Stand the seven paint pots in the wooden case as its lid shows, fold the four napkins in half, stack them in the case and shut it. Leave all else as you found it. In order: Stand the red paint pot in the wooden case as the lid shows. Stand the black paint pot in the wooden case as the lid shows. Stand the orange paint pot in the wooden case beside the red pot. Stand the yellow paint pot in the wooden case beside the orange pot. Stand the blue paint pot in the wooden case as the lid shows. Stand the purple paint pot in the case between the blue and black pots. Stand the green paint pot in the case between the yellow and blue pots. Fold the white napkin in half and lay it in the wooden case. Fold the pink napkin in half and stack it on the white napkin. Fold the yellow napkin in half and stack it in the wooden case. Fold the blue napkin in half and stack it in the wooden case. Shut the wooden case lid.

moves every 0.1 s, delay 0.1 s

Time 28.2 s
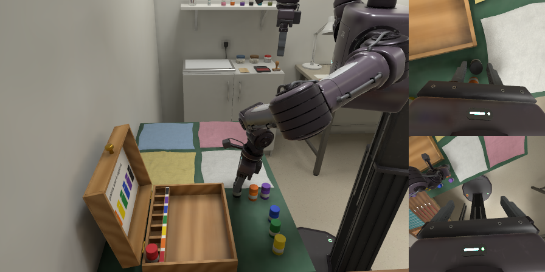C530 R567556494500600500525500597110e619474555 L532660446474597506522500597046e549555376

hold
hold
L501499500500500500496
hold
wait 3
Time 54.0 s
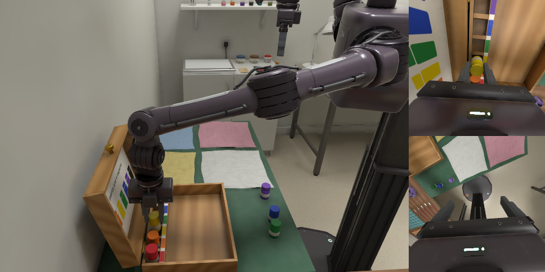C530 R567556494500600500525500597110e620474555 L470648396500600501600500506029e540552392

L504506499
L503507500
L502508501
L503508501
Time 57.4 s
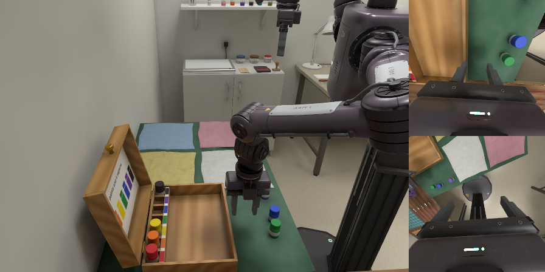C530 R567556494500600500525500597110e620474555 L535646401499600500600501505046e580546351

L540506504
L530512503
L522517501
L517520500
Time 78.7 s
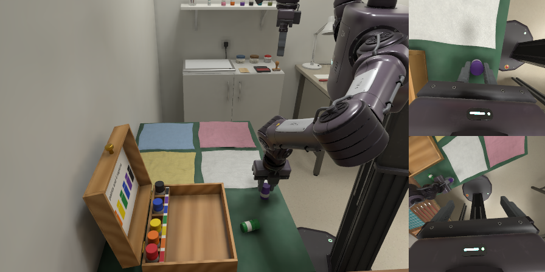C530 R567556494500600500525500597110e619474555 L557661444498597526600500506029e566558360

L501500501500500500497
hold
L501499501500500500497
hold
L501498500
L501493500
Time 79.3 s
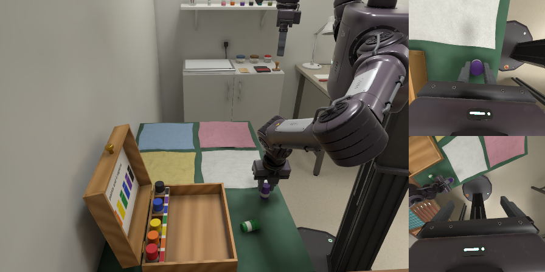C530 R567556494500600500525500597110e619474555 L557661444498597526600500506029e566558360

L500486501
L499477501
L498470500
L497468500
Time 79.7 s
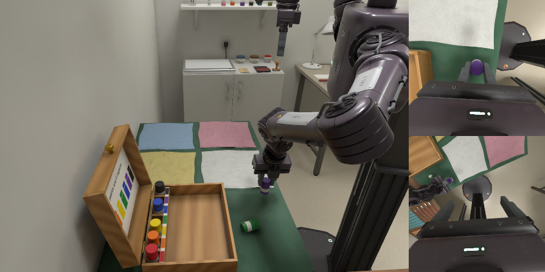C530 R567556494500600500525500597110e619474555 L556654444498596526600500506029e567556359

L493470500
L481478497
L469487494
L460494492
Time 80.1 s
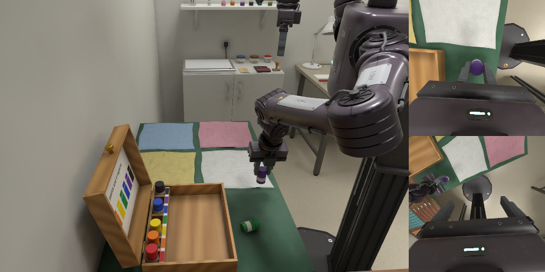C530 R567556494500600500525500597110e619474555 L549642443498597526600500506029e569551357

L455497492
L453498492e487497509
L453498491e486497510
L453497491e485500512
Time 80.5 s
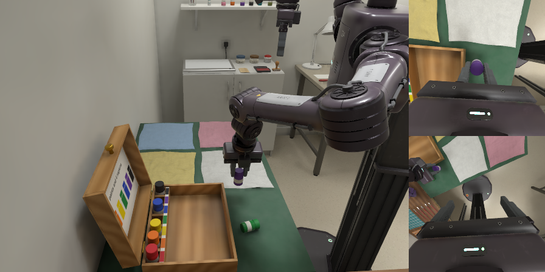C530 R567556494500600500525500597110e619474555 L529641439499596526600500506029e565550359

L453497490e484499513
L453497490
L453498491
L454498491
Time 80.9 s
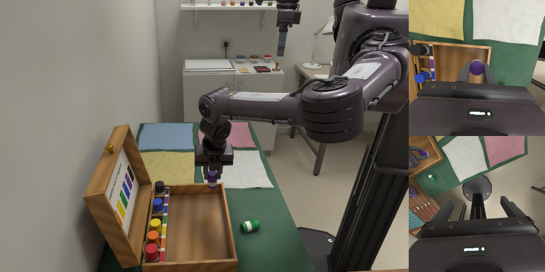C530 R567556494500600500525500597110e620475555 L508641434499596526600500506029e559550364

L453497491
L454497491
L457498492
L464501494
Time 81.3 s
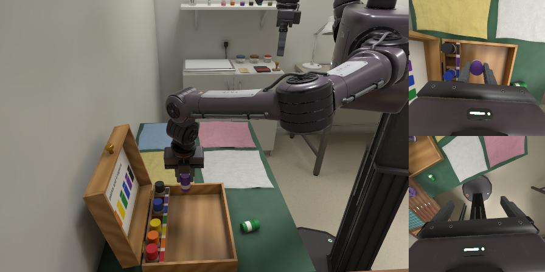C530 R567556494500600500525500597110e620475555 L487640430499596527600500506029e550550374

L470503496
L474506498
L476508499
L482509500
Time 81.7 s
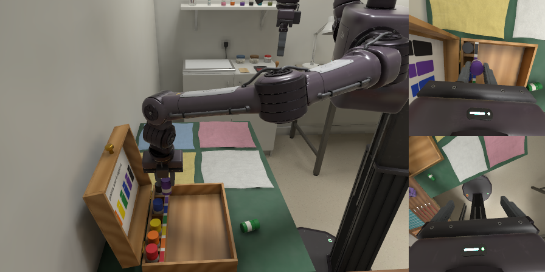C530 R567556494500600500525500597110e620475555 L473643428499596526600500506029e543551386

L488509500
L495509500
L500508500
L502505500
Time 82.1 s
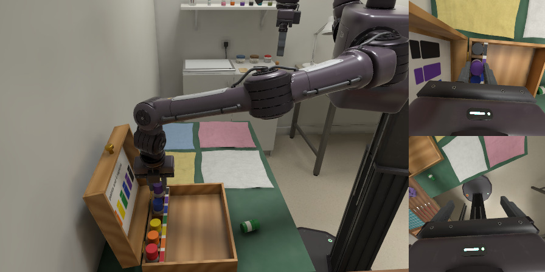C530 R567556494500600500525500597110e620475555 L468647428499596526600500506029e539554395

hold
hold
hold
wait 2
L503498501
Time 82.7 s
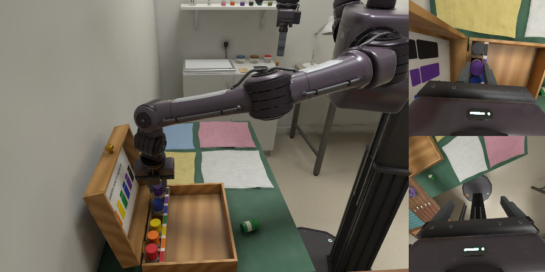C530 R567556494500600500525500597110e620475555 L468648427498597526600500506029e539555396

hold
hold
hold
L503501501
L503504501
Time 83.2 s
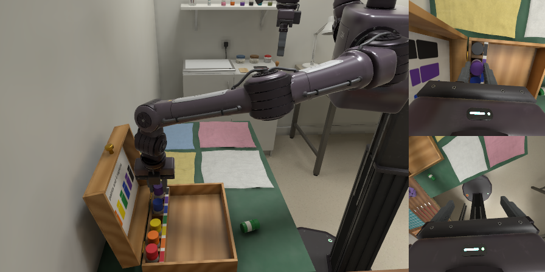C530 R567556494500600500525500597110e620475555 L468648428498596526600500506029e539555395

L502507500
L502507500
L502507501
L502506501
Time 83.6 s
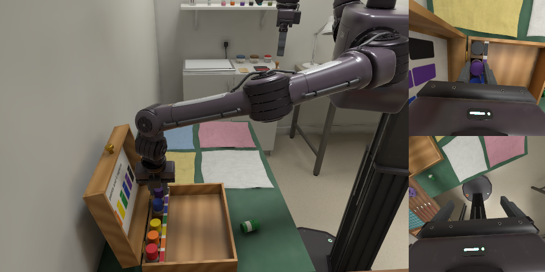C530 R567556494500600500525500597110e620475555 L468652427498596526600500506029e539556397

L502506501
L502506501
hold
hold
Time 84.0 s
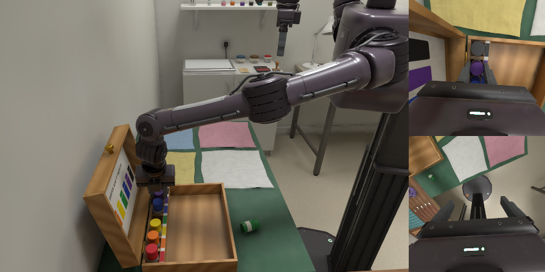C530 R567556494500600500525500597110e620475555 L468655428498596526600500506029e538558399

hold
L503500500499500500515
hold
hold
hold
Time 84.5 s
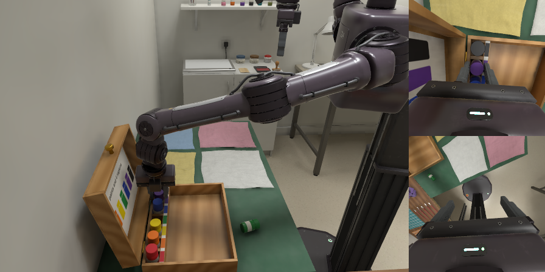C530 R567556494500600500525500597110e620475555 L468655428499597526600500506040e538558399

hold
hold
hold
hold
L501492500500500501503
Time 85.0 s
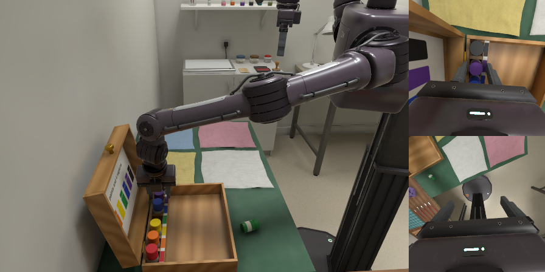C530 R567556494500600500525500597110e620475555 L469655428499597525600500506043e538559399

L501484498
L503478496
L509479496501498500500e503487483
L516485496501492501500
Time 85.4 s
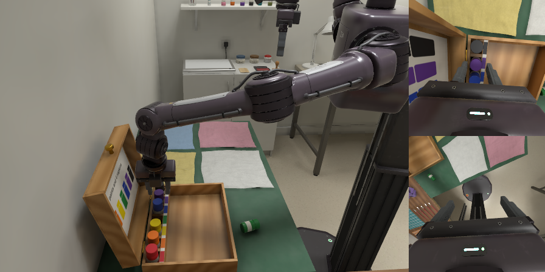C530 R566556494500600500525500597110e620475555 L469649426498597526600500506047e539556394

L523494495502486501500
L527498494502484502500
L527499493502483502500
L528499494503483502500
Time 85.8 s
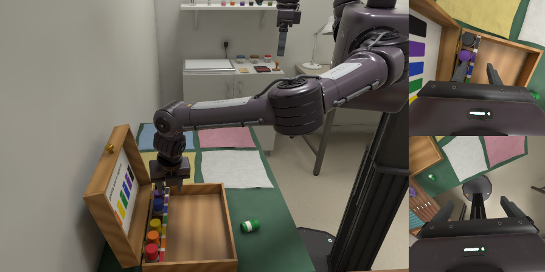C530 R567556494500600500525500597110e620474555 L479646424490596527596503527046e548554378

L528500495503483502500
L528500495502483502500
L528500494502483502503
L528499494503483502500
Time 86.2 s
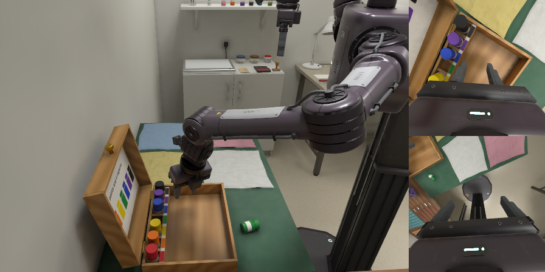C530 R567556494500600500525500597110e620474555 L491646421480594526586504551046e560554364

L528500493503483502500
L528500493502483502500
L528500494502483502500
L528500494503483502500
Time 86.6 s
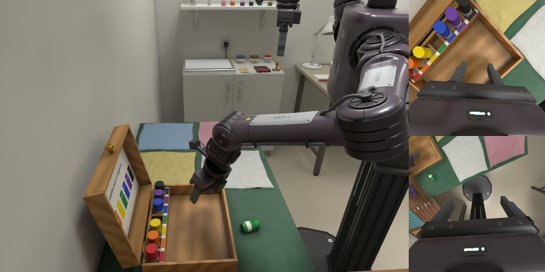C530 R567556494500600500525500597110e619474555 L503647418470593523569505572049e572552355

L528500493503483502500
L528500493502483502500
L528500493502483502500
L528500492502483502500
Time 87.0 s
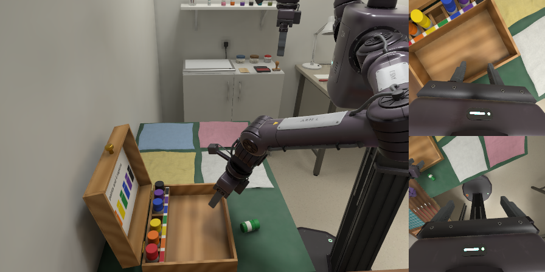C530 R567556494500600500525500597110e619474555 L515647415462591517548503588049e581548350

L528500492502483502500
L529500493502483502500
L528500494502484503503
L525503494502484503500
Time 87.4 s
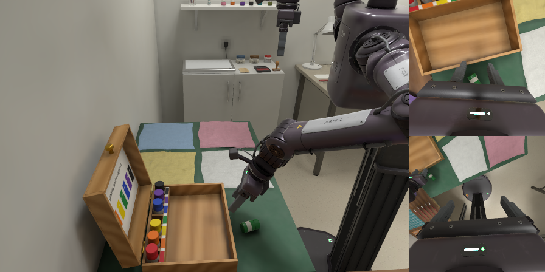C530 R567556494500600500525500597110e619474555 L527647411455589509523501597049e588544348

L521506495501484504500
L518509498500485506500
L515511500500485508500
L514512500500485508500
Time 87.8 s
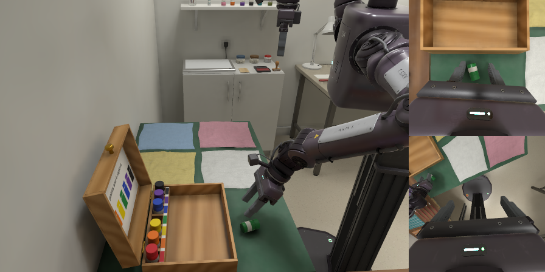C530 R567556494500600500525500597110e619474555 L535650410448585499499501600052e590544347

L514512499499485508500
L513512499499485507500
L512511499499487507500e475535516
L509510499499490506500e477533517
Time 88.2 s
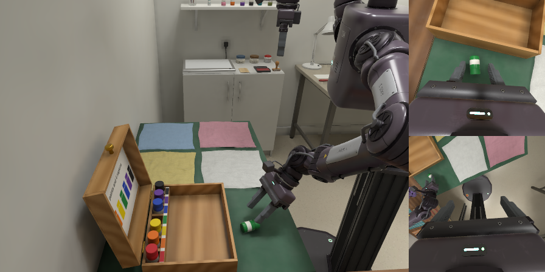C530 R567556494500600500525500597110e619474555 L541656409441580485476501597052e583554350

L504511498500493504500
L501514499500496502500
L498515499
L497514500
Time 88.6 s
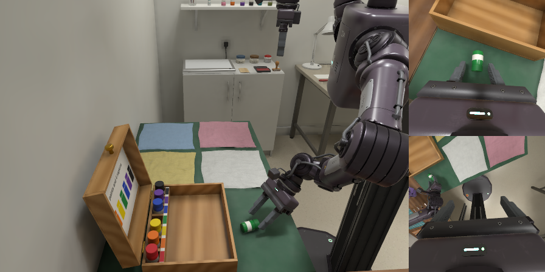C530 R567556494500600500525500597110e619474555 L542662409439577479468500595052e577565356

L498513500
L500510500
hold
hold
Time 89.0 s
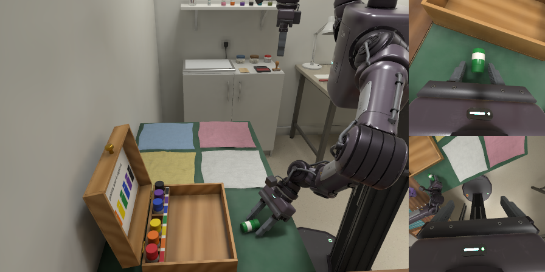C530 R567556494500600500525500597110e619474555 L541668408439577479468500595052e576568357

hold
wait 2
L500499501
hold
hold
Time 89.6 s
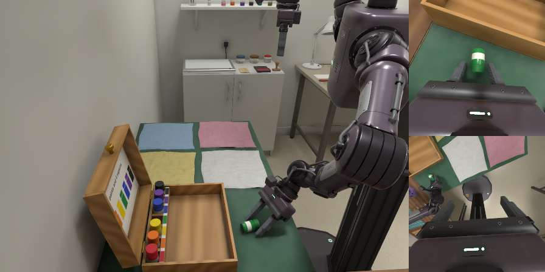C530 R567556494500600500525500597110e619474555 L541668408439577480468500595052e576568357

hold
L501499501500500500497
hold
hold
hold
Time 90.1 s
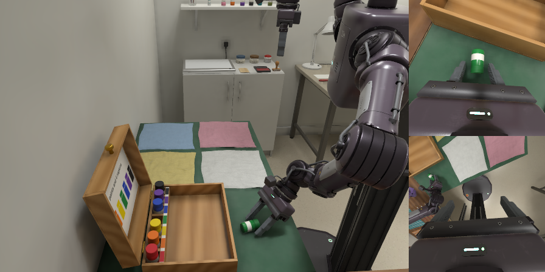C530 R567556494500600500525500597110e619474555 L541668408439577480468500595050e576568357

L502499500500500500497
hold
L502499501500500501497
hold
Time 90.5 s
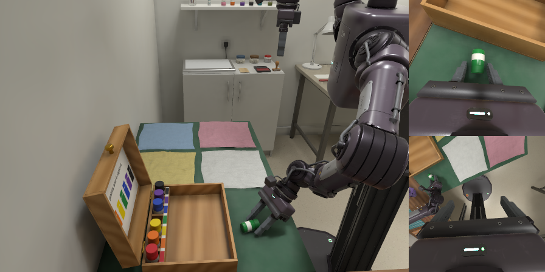C530 R567556494500600500525500597110e619474555 L541668408439577480468500595043e576567357

L501500501500500500497
hold
L501499500500500500497
hold
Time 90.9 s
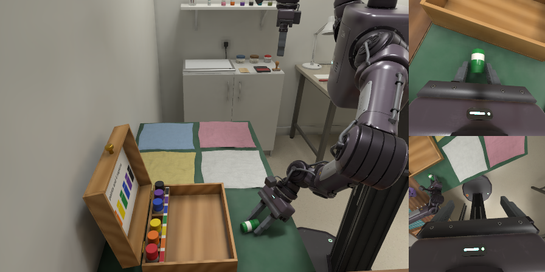C530 R567556494500600500525500597110e619474555 L541668408439577480468500595037e576568357

L502499501500500500497
hold
L501499501499500500497
L501499501
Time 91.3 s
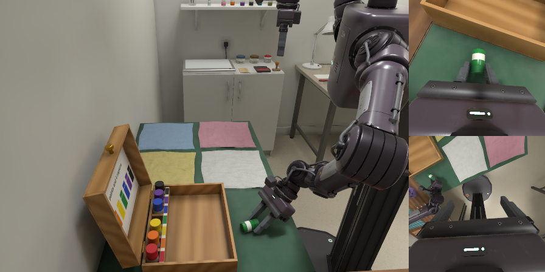C530 R567556494500600500525500597110e619474555 L541668408439577480468500595031e576568357

L501499501500500500497
hold
L502499500500500501497
hold
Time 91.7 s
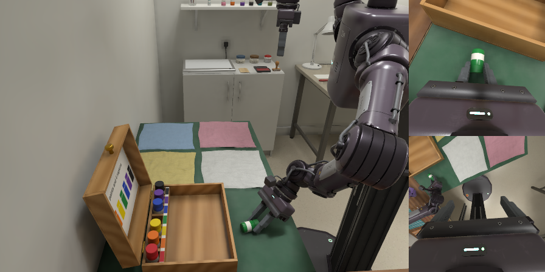C530 R567556494500600500525500597110e619474555 L541668408439577479468500595029e576568357

L501499501500500500497
L501499501500500500497
L501499501500500500497
L502499501500500500497
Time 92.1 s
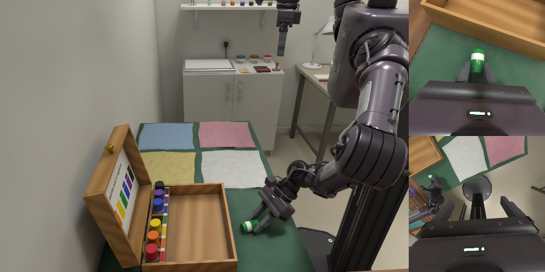C530 R567556494500600500525500597110e619474555 L541668408439576479468500595029e576568357

hold
L502499501500500500497
L501496501
L502490500500500499500
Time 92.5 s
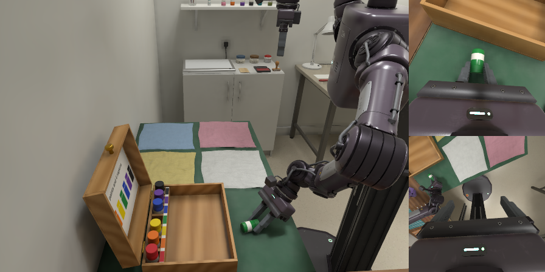C530 R567556494500600500525500597110e619474555 L541668408439577480468500595029e576568357

L503487502501500497500
L504487502502500494500
L504489502503500493500
L505493501503500492500
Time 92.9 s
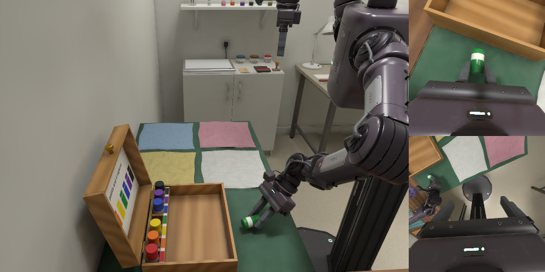C530 R567556494500600500525500597110e619474555 L542663409444581481468500595029e579562354

L505497502503500491500
L505497501503500490500
L505497500503500489500
L506497500504500487500
